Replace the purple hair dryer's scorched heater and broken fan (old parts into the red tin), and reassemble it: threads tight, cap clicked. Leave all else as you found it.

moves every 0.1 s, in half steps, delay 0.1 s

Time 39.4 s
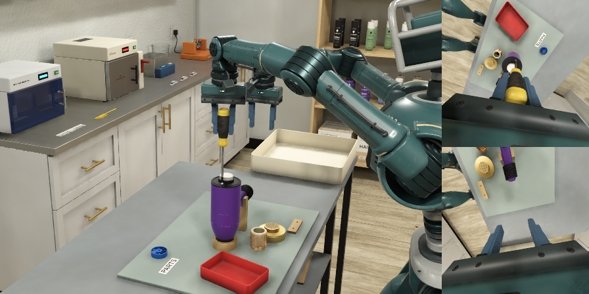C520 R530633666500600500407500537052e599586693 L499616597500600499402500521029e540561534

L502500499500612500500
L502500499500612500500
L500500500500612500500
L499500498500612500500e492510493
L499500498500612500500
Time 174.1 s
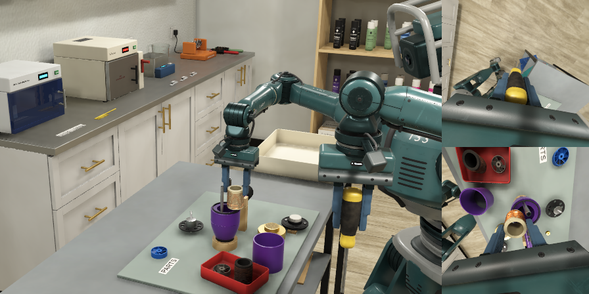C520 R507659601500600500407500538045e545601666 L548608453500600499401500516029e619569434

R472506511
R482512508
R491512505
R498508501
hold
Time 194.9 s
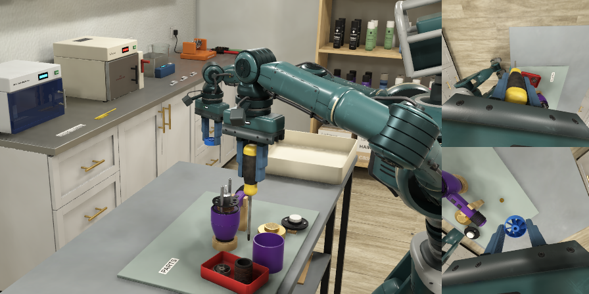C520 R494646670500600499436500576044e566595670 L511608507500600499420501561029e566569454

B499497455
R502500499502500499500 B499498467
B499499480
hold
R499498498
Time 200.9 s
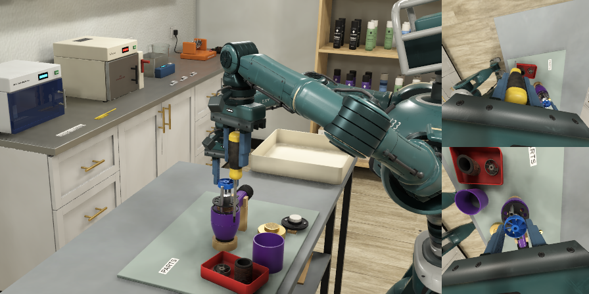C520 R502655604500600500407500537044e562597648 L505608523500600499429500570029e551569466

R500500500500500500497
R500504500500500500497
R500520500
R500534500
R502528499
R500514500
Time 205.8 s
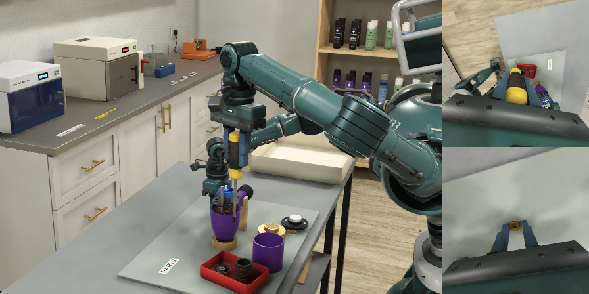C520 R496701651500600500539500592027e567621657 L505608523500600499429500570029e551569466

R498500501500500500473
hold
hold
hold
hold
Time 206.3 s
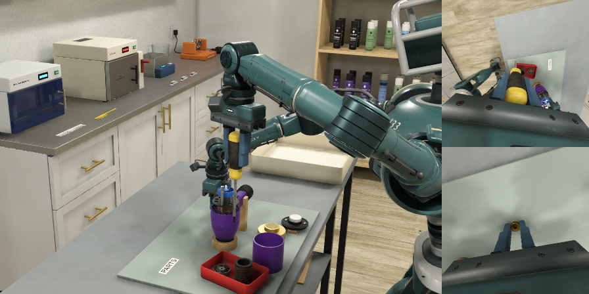C520 R496701651500600500539500592019e566621656 L505608523500600499429500570029e551569466

hold
R500470500
R500436500
R501404502
R503384501
R502372499
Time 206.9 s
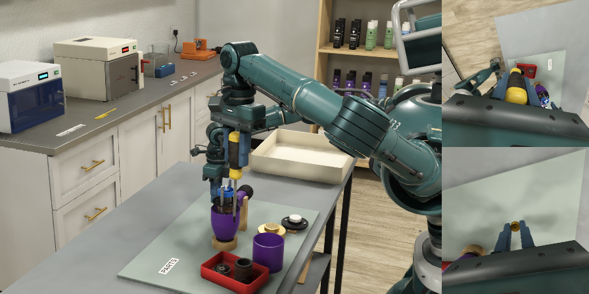C520 R495685651500600500539500592019e568614661 L505608523500600499429500570029e551569466

R501372497500498500500
R502376495502484499500
R502384487502466499500
R504412475499440498500
R504440466499420498500
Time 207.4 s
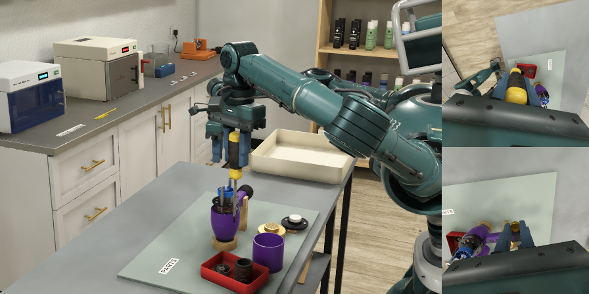C520 R496652649499600500521500598019e570597663 L505608523500600499429500570029e551569466

R505464463500410500500
R505478463500408500500
R505488463500408500500
R504490461500408500500
R505494463500408500500e498492492
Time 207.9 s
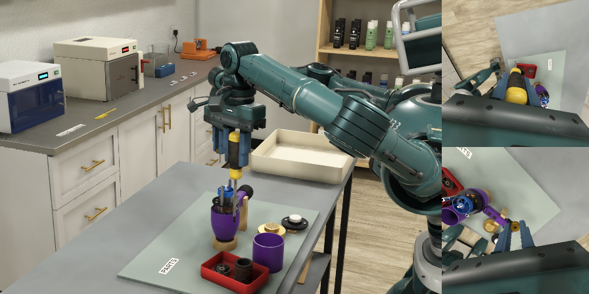C520 R497644638500600500440500580019e569593661 L505608523500600499429500570029e551569466

R505498463500408500500
R505500463500408500500
R505502463500408500500
R505500463500408500500
R507500462500408500500
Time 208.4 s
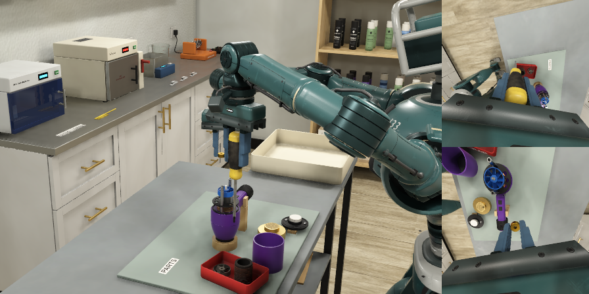C520 R499643628500600500400500505019e568592658 L505608523500600499429500570029e551569466

R507500462502408499500
R505500463502406499500
R505500463499406498500
R506500465499408498500
R505500463500408500500
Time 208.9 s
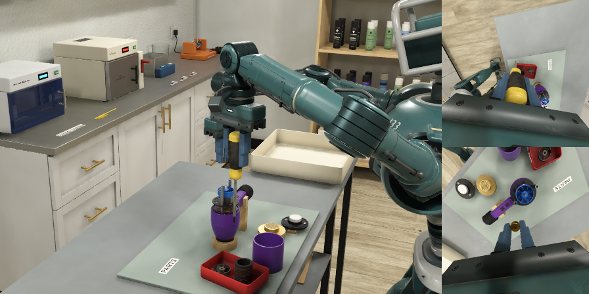C520 R500643618500600500433500426019e566594655 L505608523500600499429500570029e551569466

R505502463500408500500
R505506463500408500500
R505512463500408500500
R504524466500414500500
R503534469500424500500
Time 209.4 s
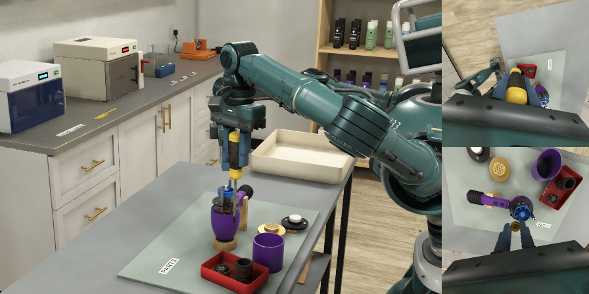C520 R501645608500600500513500401019e563595651 L505608523500600499429500570029e551569466

R503534480500450500500
R502530492500476500500
R501520497500490500500
R499512498
hold
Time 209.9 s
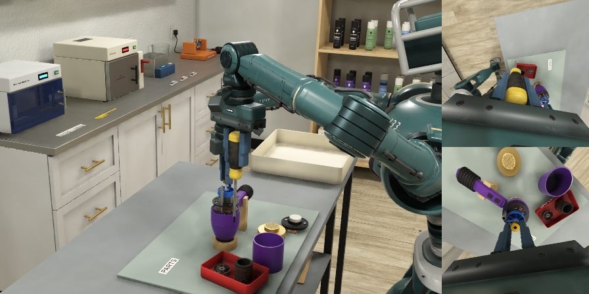C520 R502653604500600500545500411019e562600649 L505608523500600499429500570029e551569466

R500502500
hold
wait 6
R500506500
R500512500
R500510500
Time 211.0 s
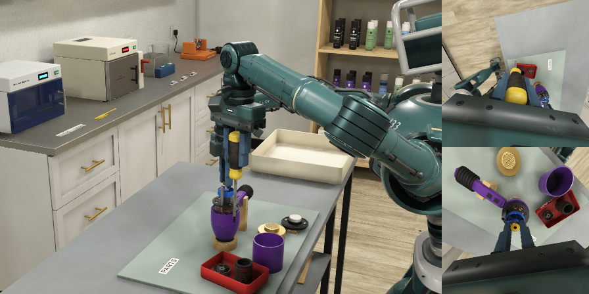C520 R502654604500600500545500410019e562600649 L505608523500600499429500570029e551569466

hold
hold
hold
R500506500
R500512500500508500500
R500510500500546500500
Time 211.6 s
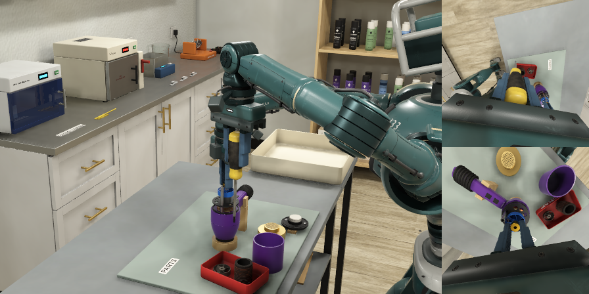C520 R502656604500600500544500410019e562601649 L505608523500600499429500570029e551569466

R500504500500586500500e503492501
R502500499500604500500
R502498499500608500500
R500498500501610502500
R500500500500610500500
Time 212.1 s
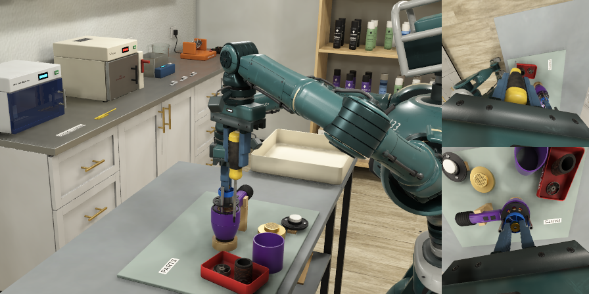C520 R502657604500600500462500407019e562600649 L505608523500600499429500570029e551569466

R500500500498610501500
R500500500498610501500
R500498500500608500500
R500498500500608500500
R500500500500610500500
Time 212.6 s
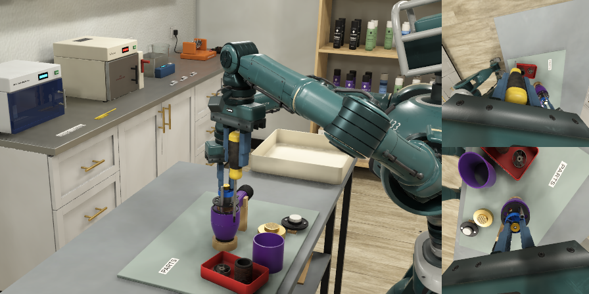C520 R502657604500600500403500475019e562600649 L505608523500600499429500570029e551569466

R500500500500610500500
R500498500501610502500
R500498500501610502500
R500500500500608500500
R500500500500608500500e501488497
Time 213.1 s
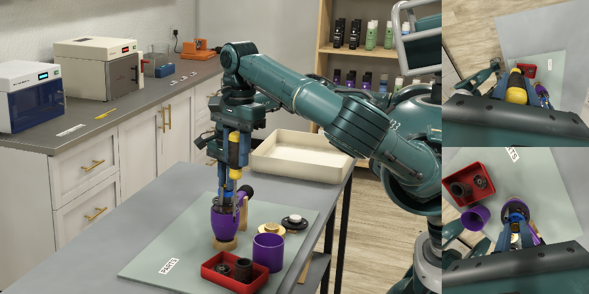C520 R502657604500600500437500578019e562598648 L505608523500600499429500570029e551569466

R500500500500610500500
R500500500501610502500
R501500502501610502500
R501500502500610500500
R500500500500610500500
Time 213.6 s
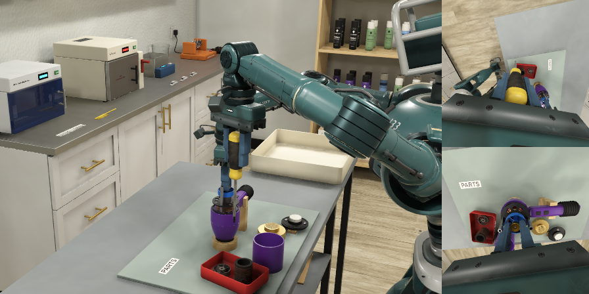C520 R502657604500600500525500597019e562596648 L505608523500600499429500570029e551569466

R500500500500608500500
R500500500501608502500
R500500500501610502500
R501500502500610500500
R501500502500610500500e503484496
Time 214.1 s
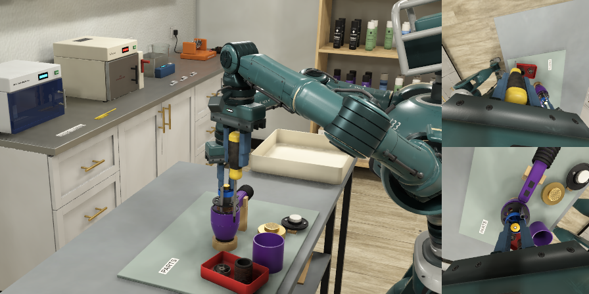C520 R502657604500600500598500518019e562594648 L505608523500600499429500570029e551569466

R501500502500610500500
R501500502500602500510
R500500500500564500508
hold
hold
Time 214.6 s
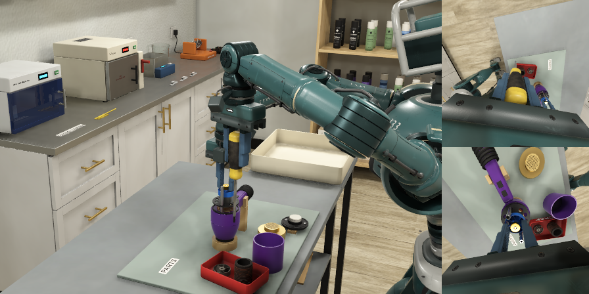C520 R502657604500600500582500442027e563591647 L505608523500600499429500570029e551569466

R500496500
R500484500500488500500
R500470500500474500500
R500470500500450500500
R501478502500426500500
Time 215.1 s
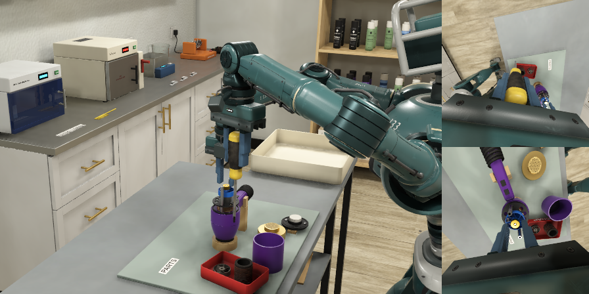C520 R502653604500600500589500454027e563590647 L505608523500600499429500570029e551569466

R500490500500406500500
R500498500502392499500
R500500500502386499500
R500500500500384500500
R500500500500384500500
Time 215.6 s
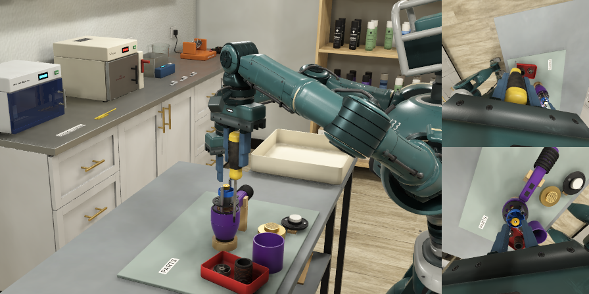C520 R502651604500600500589500546027e563591647 L505608523500600499429500570029e551569466

R500500500500384500500
R500500500500384500500
R500500500502386499500
R502500499502386499500
R500500500500384500500
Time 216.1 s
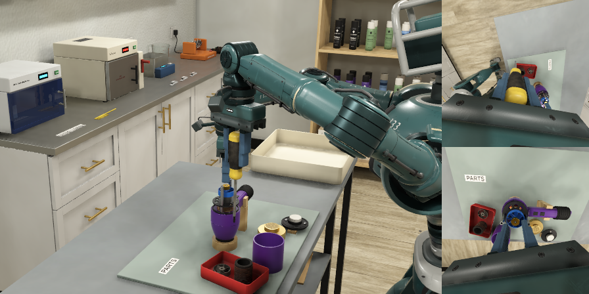C520 R502651604500600500500500600027e563594648 L505608523500600499429500570029e551569466

R500500500500384500500
R500500500499384498500
R500500500500384500500
R500500500500384500500
R500500500500384500500
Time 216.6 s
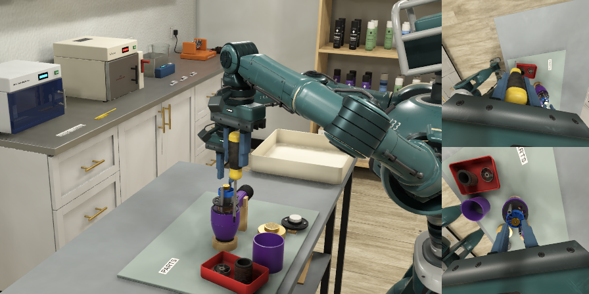C520 R502651604500600500411500545027e562596649 L505608523500600499429500570029e551569466

R500500500502386499500
R500500500502386499500
R499500498500384500500
R500500500500384500500
R501500502502384499500
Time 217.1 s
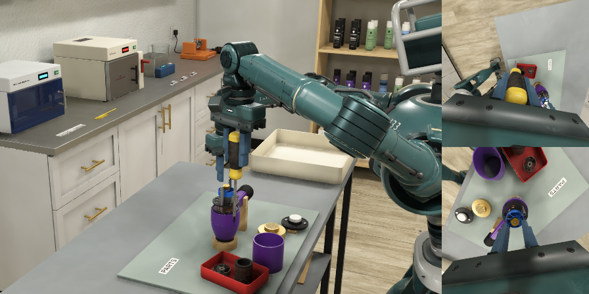C520 R502651604500600500419500442027e562598648 L505608523500600499429500570029e551569466

R500500500502384499500
R499500498499384498500
R500500500499386498500
R500502500500392500500
R500514500500422500500
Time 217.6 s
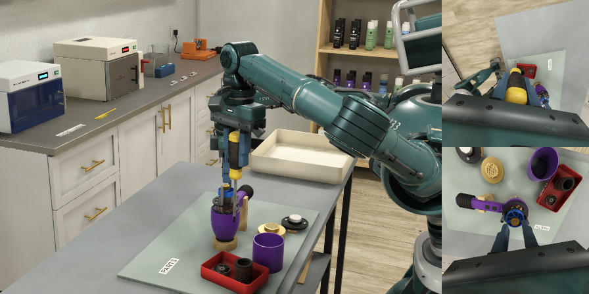C520 R502651604500600500513500401027e562599649 L505608523500600499429500570029e551569466

R500526500500456500500
R500528500500478500500
R500524500500488500500e501504502
R501514502
R500504500
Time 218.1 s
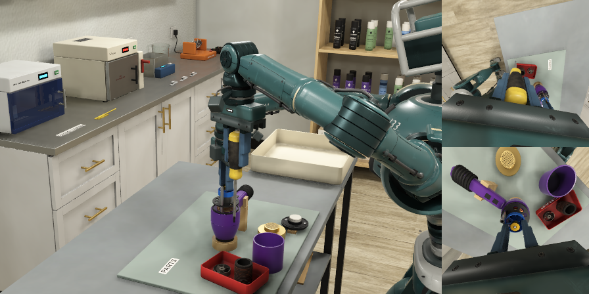C520 R502657604500600500545500411027e562602649 L505608523500600499429500570029e551569466

hold
hold
R500500500500500500473
hold
hold
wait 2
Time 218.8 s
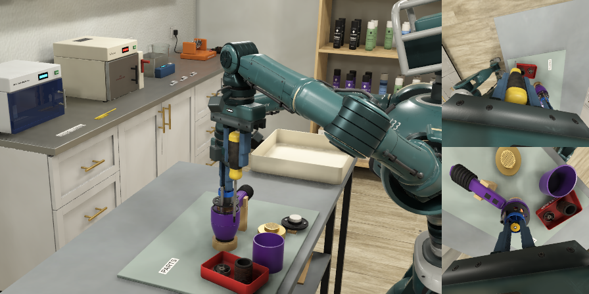C520 R502657604500600500545500411019e562602649 L505608523500600499429500570029e551569466

hold
R500500500500524500500
R500500500500568500500
R500500500500600500500
R500500500500608500500
R500500500500610500500
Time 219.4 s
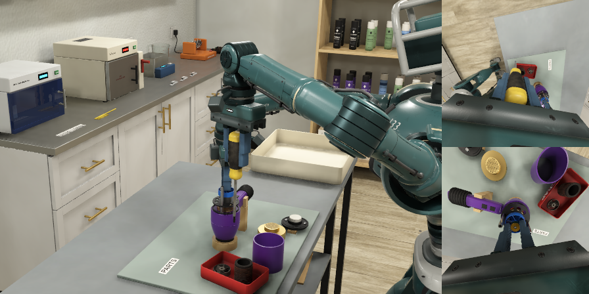C520 R502657604500600500502500400019e562602649 L505608523500600499429500570029e551569466

R500500500500610500500
R500500500500610500500
R500500500500608500500
R500500500501608502500
R500500500501610502500
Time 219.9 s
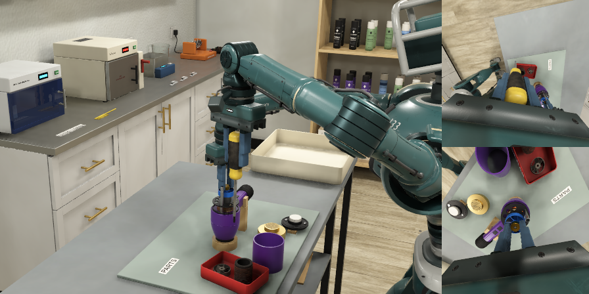C520 R502657604500600500415500447019e562601649 L505608523500600499429500570029e551569466

R500500500500610500500
R500500500500610500500
R500500500500610500500
R500500500501610502500
R500500500501608502500e503488501
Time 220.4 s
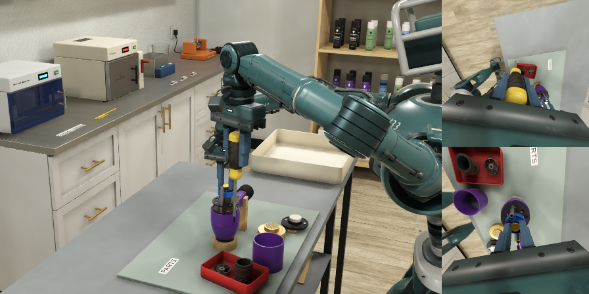C520 R502657604501600500411500546019e562600648 L505608523500600499429500570029e551569466

R500500500498608501500
R500500500498610501500
R500500500500610500500
R500500500500610500500
R500500500500610500500
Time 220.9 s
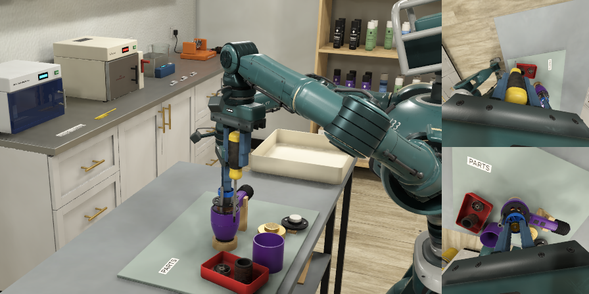C520 R502657604500600500494500600019e562598649 L505608523500600499429500570029e551569466

R500500500500610500500
R500500500500608500500
R500500500500608500500
R500500500500610500500
R500500500500610500500
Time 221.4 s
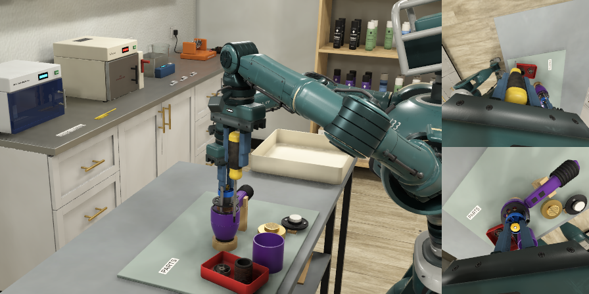C520 R502657604500600500583500556019e562597648 L505608523500600499429500570029e551569466

R500500500500610500500
R500500500500610500500
R500500500500610500500e500488496
R500500500500584500510
R501500502500540500508
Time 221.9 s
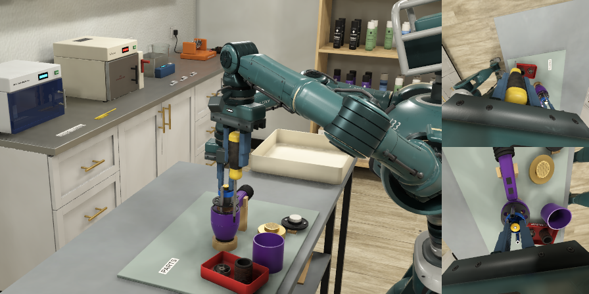C520 R502657604500600500590500457019e562595648 L505608523500600499429500570029e551569466

hold
hold
R500492500500494500500
R500476500500482500500
R500468500500462500500
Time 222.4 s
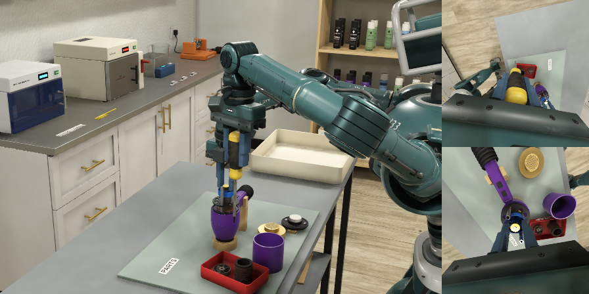C520 R502657604500600500582500443027e563594648 L505608523500600499429500570029e551569466

R500474500502438499500
R500484500502416499500
R500494500500398500500
R500500500500388500500
R500500500500384500500
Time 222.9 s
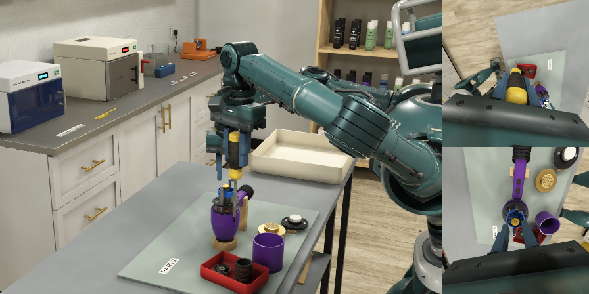C520 R502651604500600500600500504027e563593648 L505608523500600499429500570029e551569466

R502500499500384500500
R500500500500384500500
R500500500502384499500
R499500498502384499500
R499500498500384500500
